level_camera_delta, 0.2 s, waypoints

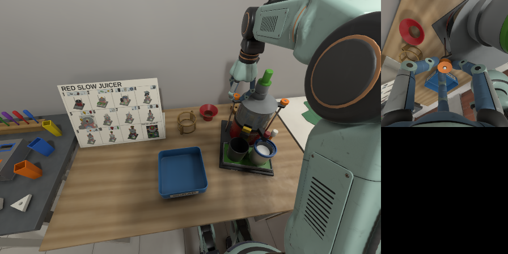R 187 390 480, 0 100 0, 33 0 -94, 26, tips 0 -21 146, 12 19 145, -19 4 144. Base. Head -8 51. Camera 644, 0 78 63, 100 0 0

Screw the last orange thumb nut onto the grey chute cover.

R502501502501449500507t500495500i507500501m498504500 B500500500 E501500
